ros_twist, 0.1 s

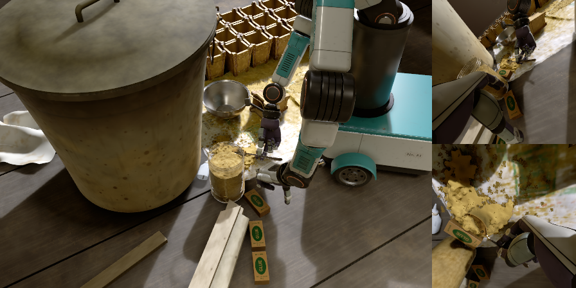R 311 155 44, 9 97 -24, -9 -23 -97, 0, tips 15 41 121, 24 54 121, 6 55 122, -8 29 64, -17 31 56. L 240 346 118, 0 0 -100, -76 64 0, 93, tips 15 10 122, 24 -103 119, 7 -105 122, -9 -31 78, -18 -32 70. Camera 182 1193 1204, 18 -67 -72, -98 -22 -4

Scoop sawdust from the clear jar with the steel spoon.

right_twist: {linear: {x: 0.000, y: -0.012, z: 0.072}, angular: {x: 0.36, y: -0.40, z: -0.04}}
right_gripper: {position: 0.000}
right_thumb: {thumb_x: 0.000, thumb_y: 0.000, thumb_z: 0.000}
right_index: {index_x: 0.000, index_y: 0.000, index_z: 0.000}
right_middle: {middle_x: 0.000, middle_y: 0.000, middle_z: 0.000}
right_ring: {ring_x: 0.000, ring_y: 0.000, ring_z: 0.000}
right_little: {little_x: 0.000, little_y: 0.000, little_z: 0.000}
left_twist: {linear: {x: 0.000, y: 0.000, z: 0.000}, angular: {x: 0.00, y: 0.00, z: 0.00}}
left_gripper: {position: 0.093}
left_thumb: {thumb_x: 0.000, thumb_y: 0.000, thumb_z: 0.000}
left_index: {index_x: 0.000, index_y: 0.000, index_z: 0.000}
left_middle: {middle_x: 0.000, middle_y: 0.000, middle_z: 0.000}
left_ring: {ring_x: 0.000, ring_y: 0.000, ring_z: 0.000}
left_little: {little_x: 0.000, little_y: 0.000, little_z: 0.000}
